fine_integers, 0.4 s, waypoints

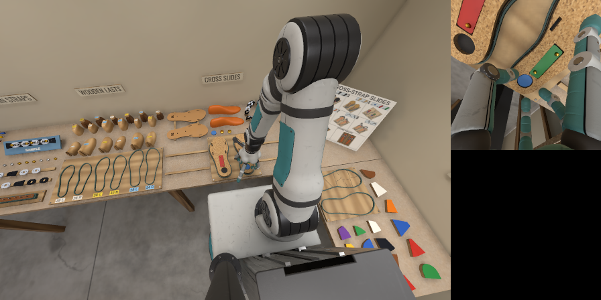R 358 7 64, 0 0 -100, -30 -95 0, 49, tips 0 -32 146, 108 -35 134, 19 26 146, -19 26 147, -108 -35 134. Base. Camera 7 177 862, 49 -7 -87, -15 -99 0
35801,691,6400,-31047,4746,2,4854,0,-3224,14636,10811,-3461,13359,1869,2595,14631,-1905,2643,14653,-10775,-3519,13372,0,0,0

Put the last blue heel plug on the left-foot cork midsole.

41790,4073,8427,-31121,4377,-3,2202,0,-1351,13934,10960,-3595,13212,896,1197,14032,-919,1185,14056,-11003,-3529,13148,3,-3,0
